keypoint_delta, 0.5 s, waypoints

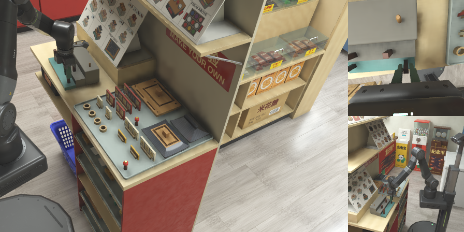R -346 1110 1356, 0 100 0, 51 0 -86, 18. Base. Camera 1179, 9 69 72, 99 -12 0

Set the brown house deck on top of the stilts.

R502478499491500523513500480
